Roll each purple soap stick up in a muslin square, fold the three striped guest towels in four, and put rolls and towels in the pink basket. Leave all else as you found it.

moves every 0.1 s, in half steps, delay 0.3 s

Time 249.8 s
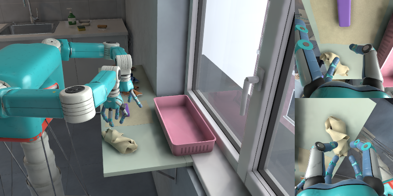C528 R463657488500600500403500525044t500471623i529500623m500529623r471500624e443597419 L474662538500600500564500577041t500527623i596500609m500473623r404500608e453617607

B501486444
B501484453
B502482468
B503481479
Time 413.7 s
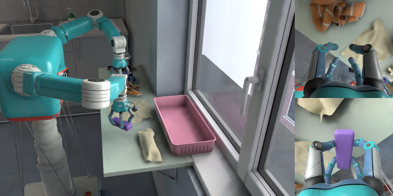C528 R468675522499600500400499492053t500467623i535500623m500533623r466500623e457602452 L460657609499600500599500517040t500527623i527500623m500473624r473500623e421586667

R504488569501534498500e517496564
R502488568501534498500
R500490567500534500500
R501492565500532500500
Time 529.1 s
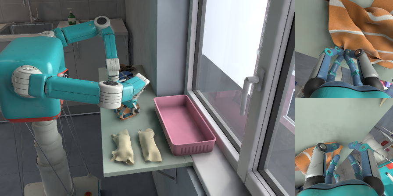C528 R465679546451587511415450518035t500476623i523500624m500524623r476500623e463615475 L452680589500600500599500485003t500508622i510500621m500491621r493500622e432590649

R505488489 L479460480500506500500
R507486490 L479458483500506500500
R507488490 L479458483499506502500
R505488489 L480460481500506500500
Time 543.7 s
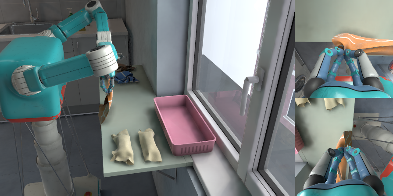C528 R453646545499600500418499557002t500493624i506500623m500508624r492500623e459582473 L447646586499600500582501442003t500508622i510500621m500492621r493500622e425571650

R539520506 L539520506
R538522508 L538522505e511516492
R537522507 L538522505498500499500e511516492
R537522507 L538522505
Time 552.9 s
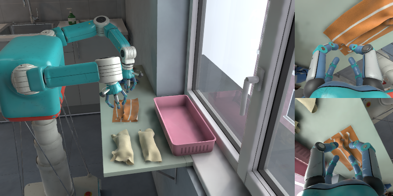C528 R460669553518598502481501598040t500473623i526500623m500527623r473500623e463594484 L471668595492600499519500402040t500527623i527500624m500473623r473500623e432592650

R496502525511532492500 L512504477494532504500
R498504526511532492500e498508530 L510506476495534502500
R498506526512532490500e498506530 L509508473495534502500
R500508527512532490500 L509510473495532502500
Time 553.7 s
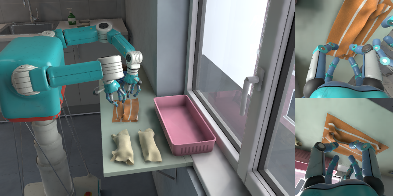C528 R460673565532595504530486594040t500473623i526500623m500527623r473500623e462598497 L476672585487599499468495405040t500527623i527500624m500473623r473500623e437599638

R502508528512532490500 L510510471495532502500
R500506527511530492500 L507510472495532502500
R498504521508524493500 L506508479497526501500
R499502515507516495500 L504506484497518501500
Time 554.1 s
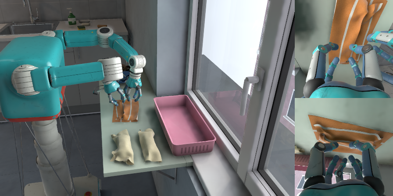C528 R461675571540592503551475582040t500473623i526500623m500527623r473500623e461602504 L478675578484599499445490417040t500527623i527500624m500473623r473500623e439604630

R499500506504508497500
L498498499500502500500
R497498501
hold
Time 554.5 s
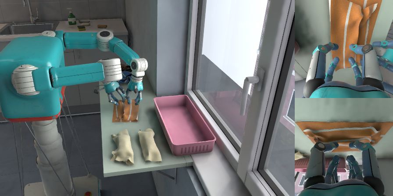C528 R461676574543590502560469574040t500473623i526500623m500527623r473500623e460604508 L479677575482598499434487426040t500527623i527500624m500473623r473500623e439607625

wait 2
R498502499 L500504500
R498508499 L500514500
R499516502 L498522499
R499520502 L499526497
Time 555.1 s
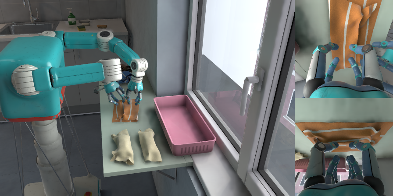C528 R461676574543590502560469574040t500473623i526500623m500527623r473500623e460605508 L479677575482598499434487426040t500527623i527500624m500473623r473500623e439607625

R498520499 L499528497
R498520499 L498526499
R497524501e496512507 L498520499
R496526500e496510509 L498516499
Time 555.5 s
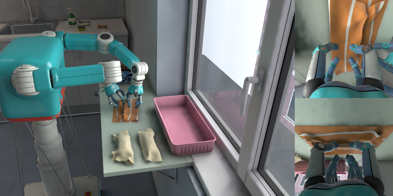C528 R461681575543590502560469574040t500473623i526500623m500527623r473500623e460608509 L479684575482598499434487426040t500527623i527500624m500473623r473500623e439611623

R489520499e496510507 L497510501
R483512498e497512505 L497504501
R480504499
R483500498 Li501500500
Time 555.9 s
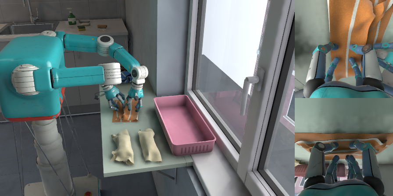C528 R460687575543590502560469574040t500473623i526500623m500527623r473500623e459610510 L479688574482598499434487426040t500527623i526500623m500474623r473500623e439613622

R489500499t500499501i502500501
Rt500498501 Lm500499500
Li502500500
Rt500497501i503500501
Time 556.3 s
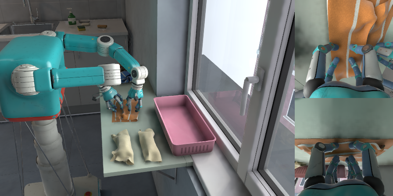C528 R457687575543590502560469574038t500475622i525500622m500527623r473500623e459611511 L479688574482598499434487426039t500527623i526500623m500474623r473500623e439613623

Lm500498501
Rt500499501i502500501m500499500r501500500 L500500500t500498500i501500501m500500501r502500500
Rt500503501i497500501m500496500r505500500 Lt500495500i497500501m500504501r505500500
R494500499 L500500500r505500500
R494502499t500504500i496500500m500496500 L502500501t500495500i496500500m500504500r505500500
Rt500505500i495500500m500496500r505500500 L502502501t500495500i495500500m500505500r505500500
R496502498t500505500i495500500m500496500r505500500 Lt500495500m500505500r505500500
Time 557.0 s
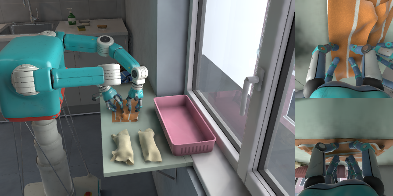C528 R457687575543590502560469574035t500477623i524500623m500525623r475500623e459611511 L480688574482598499434488426034t500524623i525500623m500476623r476500623e439613622

Rt500504500m500496500 L502500501t500495500i496500500r505500500
R498502499t500504500i496500500m500496500r505500500 L503500499t500495500i495500500m500505500r506500500
Rt500504500i496500500m500496500r505500500 L501502498t500495500m500505500r506500500
R496500498t500504500i496500500m500496500r505500500 L501500498t500495500i496500500m500505500r506500500
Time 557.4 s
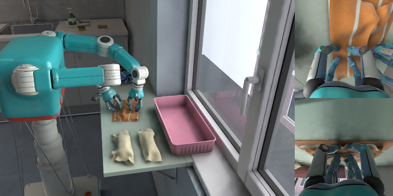C528 R456688574543590502560469574024t500483623i518500623m500521623r480500623e458612511 L480688575482598499434488426024t500518623i520500623m500481623r481500623e439614622

R496500500t500504500i496500500m500496500r505500500 L502500501t500495500i496500500m500505500r506500499
R497500501t500504501i496500501m500495500r505500500 Lt500495500i496500500m500505500r506500499
R498500499t500504501i497500501m500495500r505500500 L501500498t500495500i496500500m500505500r506500500
R498500499t500504501i496500501m500495500r505500500 L503502499t500495500i496500500m500505500r505500500
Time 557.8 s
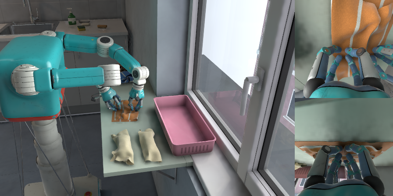C528 R456688574543590502560469574015t500488623i513500622m500516623r485500623e458612511 L481688575482598499434488426013t500512623i516500623m500486623r487500624e439614621

R498502499t500505500i495500500m500495500r506500500 Lt500495500i496500500m500505500r505500500
Rt500506500i494500500m500495500r506500500 Lt500494499i496500500m500505500r507500501
R498502499t500502499i493500499m500494500r506500499 Lt500493499i495500500m500505500r508500501
Ri498500499m500493499r509500501 L500502500t500492499i495500500m500507501r510500500
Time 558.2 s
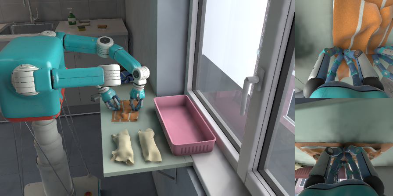C528 R455688574543590502560469574007t500491624i510500624m500511623r490500624e458612512 L482688575482598499434487426004t500508624i512500623m500491623r492500624e439614620

Rm500492499r510500500 Li494500500m500507501
Rt500506497i493500496m500491497r512500497 Li493500499m500509500
Rt500515492i480500488m500480487r521500484 Li491500501
Rt500522486i470500478m500470476r531500472 Li490500500
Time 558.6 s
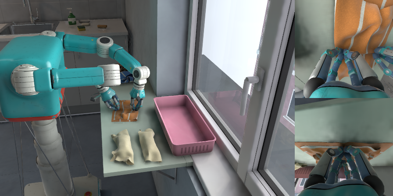C528 R455688575543590502560469574005t500491625i509500625m500510625r492500627e458612512 L482688574482598499434487426000t500506626i509500624m500493626r493500628e439614620

Rt500525482i466500472m500465470r536500465 Lt500490495i487500497m500508497r511500496
Rt500523483i467500473m500467473r535500468 Lt500481489i480500485m500522488r526500487
Lt500473481i470500472m500535475r538500474
Lt500470477i465500465m500540468r543500467
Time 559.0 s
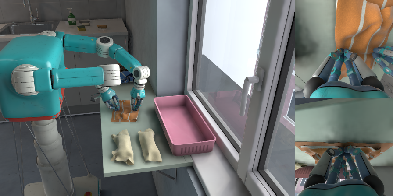C528 R455688574544590502560469574001t500494623i508500624m500509624r493500626e458612512 L482687574483598499434488426000t500507627i506500628m500495627r493500628e439614620

Li465500468
Lt500471479i466500470
hold
Lm500539469
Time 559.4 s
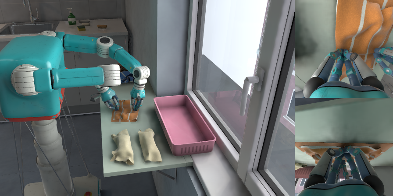C528 R455688574543590502560469574000t500495623i507500623m500509624r493500626e458612512 L482688575483598499434488426000t500505626i506500625m500496627r494500628e439614620

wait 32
R500500500 L495504502
R500496500 L495500502
R500490500 L497494501
R500484500 L497488501
R500482500 L497484501
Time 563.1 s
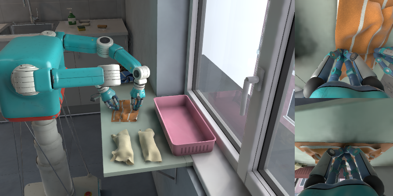C528 R455688574543590502560469574000t500495623i507500623m500508624r493500626e458612512 L482688575482598499434488426000t500504626i506500625m500496627r494500628e439614620

R498484499 L498482499
R498484499 L498482499
R500484500 L498484499
R499486502 L498486499t500499497i497500498m500502497r504500497
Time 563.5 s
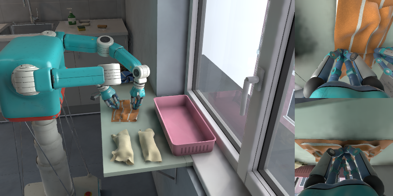C528 R455685574543590502560469574000t500495623i507500623m500508624r493500626e459610511 L482685575482598499434487426000t500504626i506500625m500496627r494500628e439612621

R498490499 L500490500i498500498m500500496r502500495
R498494499 L500494500r502500495
Lt500496497i494500496m500504495r506500494
Lt500494497i491500495m500507495r509500494
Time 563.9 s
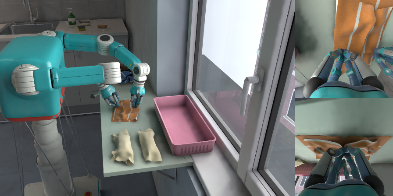C528 R455683575543590502560469574000t500495623i507500623m500508624r493500626e459609511 L482683575482598499434487426000t500506625i508500626m500495627r493500628e439611621

Lt500494497m500508495r510500495
Lt500494497
hold
R500504500 Lr509500495
R500512500
R500516500
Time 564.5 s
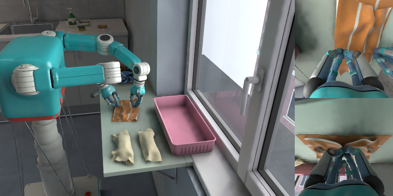C528 R455683574543590502560469574000t500495623i507500623m500508624r493500626e459609511 L482683575482598499434487426000t500506624i508500624m500494624r492500625e439611621

R502516501 Lm500507496
hold
hold
R498498499 Lt500495497i492500496
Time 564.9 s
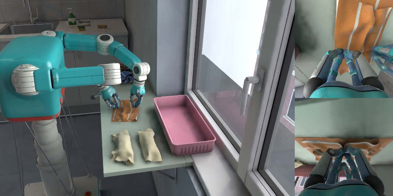C528 R456686575543590502560469574000t500495623i507500623m500508624r493500626e459611511 L482683575482598499434487426000t500506624i508500624m500494624r492500625e439611621

Lr508500495
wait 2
Rt500518487i471500478m500472478r530500474 Lr508500496
R500496500t500501495i491500491m500490491r510500488
Rt500481500i515500499m500514499r485500497 Li493500496
R498496499t500478501i524500500m500523500r476500499 Lm500506496
Rt500473502i527500501m500527501r473500500
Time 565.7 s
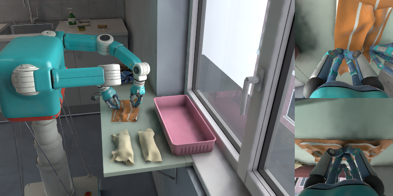C528 R456687575543590502560469574001t500494623i508500623m500509623r493500625e459611511 L482683575482598499434487426000t500506624i508500624m500494624r492500625e439611621

Rt500485501i518500501m500518501r482500501
Rt500494500i507500500m500507500r492500500 Lt500496497
Rr499500500
hold
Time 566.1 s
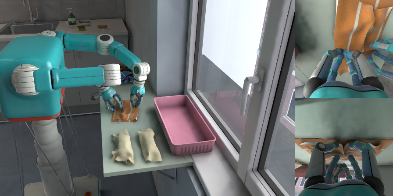C528 R456686574543590502560469574049t500468623i531500623m500531623r469500623e459611511 L482683575482598499434487426000t500506624i508500624m500494623r492500625e439611621

R498494499
hold
R499494502
R499494502 Li494500497
R498494499
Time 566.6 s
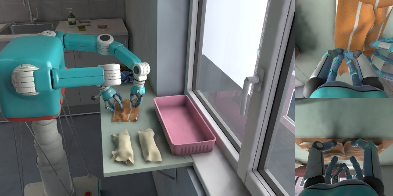C528 R456686574543590502560469574051t500468623i532500623m500532623r468500623e459611511 L482683575482598499434487426000t500506623i508500624m500494623r492500625e439611621

R498494499 Lr507500496
R498494499 Lm500506497
R498494499
R498494499
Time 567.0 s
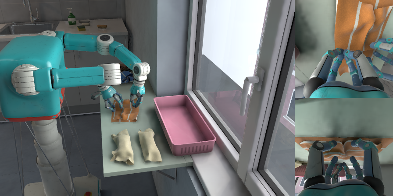C528 R456685575543590502560469574051t500468623i532500623m500532623r468500623e459610511 L482683575482598499434487426000t500506623i508500624m500494623r492500624e439611621

R500494500
hold
R498496499
Lt500496498
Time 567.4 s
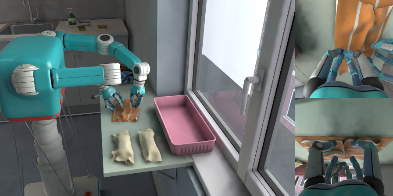C528 R456685574543590502560469574051t500468623i532500623m500532623r468500623e459610511 L482683575482598499434487426000t500506623i508500624m500494623r492500624e439611621

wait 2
R497500501
R497504501 Li494500497m500505497
R496508498
R496510498
R496508498 Li495500497
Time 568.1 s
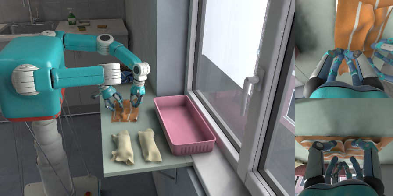C528 R456685575543590502560469574051t500468623i532500623m500532623r468500623e459610511 L482683575482598499434487426000t500506623i508500624m500494623r492500624e439611621

R498504499
hold
R498502499 Lt500497497
Ri501500501
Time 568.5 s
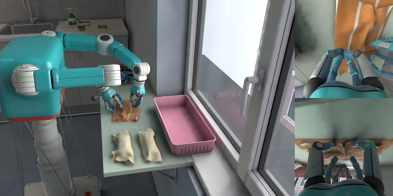C528 R455687574543590502560469574050t500469623i531500622m500532623r468500623e459612511 L482683575482598499434487426000t500506623i508500624m500494623r492500624e439611621

hold
Rt500504500i498500501m500496500r504500500
Rt500505500i496500501r505500500
R499504497m500495500
Rt500505500i496500500m500495500r505500500
R496502498t500504500i496500500m500495500r505500500
Rt500504500m500495500r505500500 Lr506500496
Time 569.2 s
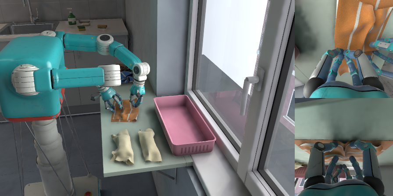C528 R455687574543590502560469574042t500473623i526500623m500529623r472500623e459612511 L482683575482598499434487426000t500507622i508500624m500494623r492500624e439611621

Rt500504500i497500501m500495500r505500500
R498502499t500504500i497500501m500495500r505500500
R496502498t500504500i497500501m500495500r505500500 Lr506500497
Rt500504501i497500501m500495500r505500500
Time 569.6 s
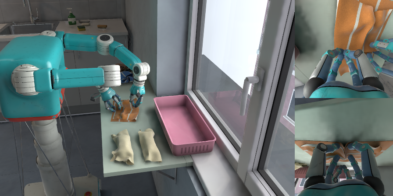C528 R455688574543590502560469574031t500479623i521500622m500523623r477500623e458612511 L482683575482598499434487426000t500507622i508500624m500494623r492500624e439611621

R498500499t500504501i497500501m500495500r505500500 Lt500503499i500500498m500499498r500500498
R498500499t500504501i497500501m500495500r505500500 Li499500497m500501497r502500497
R498502499t500505500i496500501m500495500r505500500 Lt500502499
R496502498t500505500i496500501m500495500r505500500 Lt500497497i494500495m500506495r507500495
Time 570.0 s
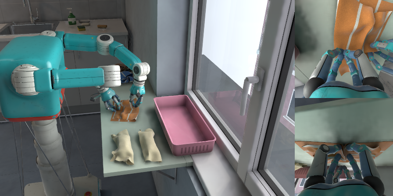C528 R455688574543590502560469574021t500484623i516500623m500518623r482500623e458613511 L482683575482598499434487426000t500507622i508500623m500494623r492500624e439611621

Rt500505500i496500501m500495500r505500500 Lt500488493i483500488m500517488r518500487
R498502499t500505500i496500500m500495500r506500500 Lt500482488i474500479m500525479r526500478
R498502499t500506500i495500500m500494500r506500500 Lt500489494i482500488m500517488r518500487
R496502498t500502499i494500499m500494499r507500499 Lt500497498i492500495m500508495r509500495
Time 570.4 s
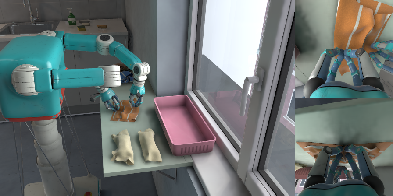C528 R454688574543590502560469574010t500489624i511500623m500513623r487500624e458613511 L482683575482598499434487426000t500507620i507500620m500494620r493500621e439611621

Ri499500500m500493499r508500499 Lt500503501i502500501m500498501r499500501
R498504499i499500499m500492498r510500500 Lt500503501
Rm500491500r506500499
Rt500511495i486500493m500484491r516500490
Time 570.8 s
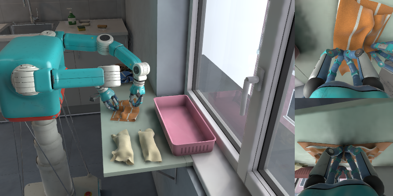C528 R454688574543590502560469574008t500490625i510500624m500511625r490500625e458613512 L482683575482598499434487426000t500507620i508500621m500494620r493500621e439611621

Rt500519489i474500484m500473481r528500478 Lt500493496i488500493m500511493r512500492
Rt500525483i467500474m500465469r537500468 Lt500485491i478500484m500521484r522500483
Rm500465471 Lt500483488i475500479m500524479r525500478
Rr535500470 Lt500490494i484500488m500516489r517500488
